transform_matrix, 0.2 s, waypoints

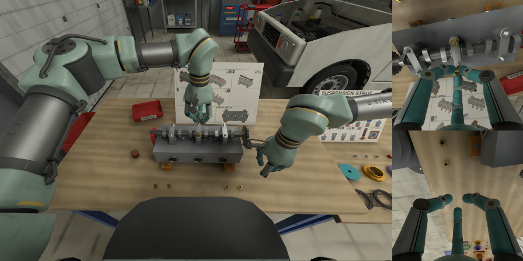R 340 -234 966, 0 0 -100, 78 -62 0, 24, tips 0 -20 147, 17 10 147, -17 10 146. L 507 -12 1036, 0 0 -100, -33 94 0, 8, tips 0 11 147, 11 -7 146, -10 -6 146. Base. Head 0 48. Camera 106 -2 1416, 67 0 -75, 0 -100 0
right matrix: 0.620 0.784 0.004 0.340 0.784 -0.620 0.005 -0.234 0.006 0.000 -1.000 0.966; gripper: 0.024; thumb: 0.000 -0.020 0.147; index: 0.017 0.010 0.147; middle: -0.017 0.010 0.146
left matrix: -0.944 -0.330 -0.003 0.507 -0.330 0.944 -0.002 -0.012 0.003 -0.001 -1.000 1.036; gripper: 0.008; thumb: 0.000 0.011 0.147; index: 0.011 -0.007 0.146; middle: -0.010 -0.006 0.146
base: 0.000 0.000 0.000
head: -0.002 0.836

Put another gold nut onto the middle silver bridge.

right matrix: 0.315 0.949 0.002 0.328 0.949 -0.315 0.002 -0.255 0.003 0.001 -1.000 0.952; index: 0.018 0.009 0.147; middle: -0.017 0.011 0.146
left matrix: -0.944 -0.330 0.001 0.507 -0.330 0.944 -0.003 -0.012 0.000 -0.003 -1.000 1.035; gripper: 0.000; thumb: 0.000 0.001 0.142; index: 0.000 0.000 0.139; middle: 0.001 0.002 0.139
head: -0.003 0.834
